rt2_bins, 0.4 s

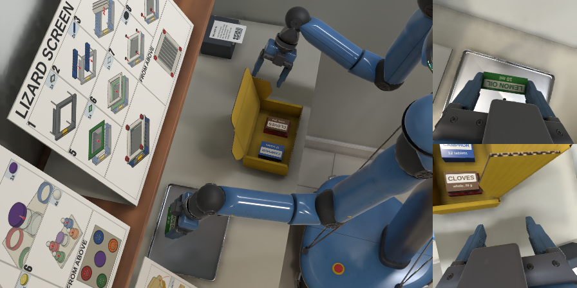R 484 -194 979, 28 44 -86, 95 0 31, 76. L 632 345 976, 50 8 -86, 15 -99 0, 79. Base. Camera 320 837 2506, 15 -44 -89, -96 -26 -3

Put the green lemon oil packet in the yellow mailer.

0 128 128 128 128 128 128 48 94 106 132 127 129 73 53 128 128 128
